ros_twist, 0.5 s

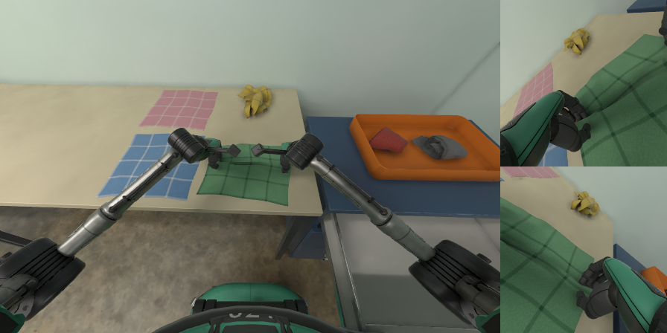R 507 -113 793, -1 -1 -100, 99 -10 0, 16, tips 17 39 119, 21 67 123, 4 73 123, -12 75 121, -28 77 109. L 522 115 793, 0 0 -100, -99 10 0, 12, tips 17 -41 119, 20 -64 123, 4 -71 123, -12 -73 122, -28 -75 109. Base. Head 0 45. Camera 135 0 1284, 61 0 -79, 0 -100 0

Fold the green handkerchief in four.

right_twist: {linear: {x: 0.000, y: 0.000, z: 0.004}, angular: {x: 0.00, y: -0.02, z: 0.00}}
right_gripper: {position: 0.049}
right_thumb: {thumb_x: -0.007, thumb_y: -0.076, thumb_z: 0.025}
right_index: {index_x: 0.002, index_y: 0.052, index_z: 0.011}
right_middle: {middle_x: 0.000, middle_y: 0.021, middle_z: 0.008}
right_ring: {ring_x: 0.000, ring_y: 0.006, ring_z: 0.000}
right_little: {little_x: 0.001, little_y: 0.004, little_z: 0.000}
left_twist: {linear: {x: 0.001, y: 0.000, z: 0.005}, angular: {x: 0.00, y: -0.02, z: 0.00}}
left_gripper: {position: 0.000}
left_thumb: {thumb_x: -0.004, thumb_y: 0.016, thumb_z: 0.014}
left_index: {index_x: 0.001, index_y: 0.002, index_z: 0.005}
left_middle: {middle_x: 0.000, middle_y: 0.014, middle_z: 0.003}
left_ring: {ring_x: 0.000, ring_y: 0.024, ring_z: -0.001}
left_little: {little_x: 0.000, little_y: 0.025, little_z: 0.000}
cmd_vel: {linear: {x: 0.000, y: 0.000}, angular: {z: 0.000}}
head: {pan: 0.00, tilt: 0.00}
